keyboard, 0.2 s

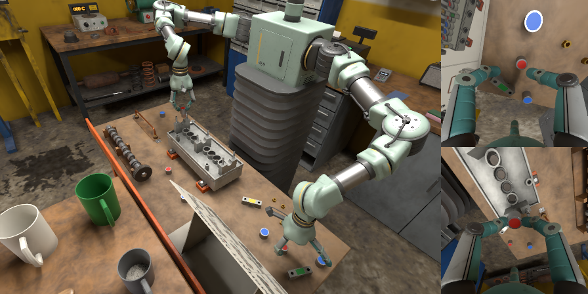R -138 561 916, 1 100 -2, -96 1 28, 87, tips 0 -21 147, 18 11 148, -98 56 127. L 251 708 366, 1 100 0, 1 0 100, 104, tips 0 31 143, 31 -18 147, -97 -56 127. Base. Camera 780, 3 65 76, 100 -5 0

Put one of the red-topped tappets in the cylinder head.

R> d4 f23 s7 q8 x15
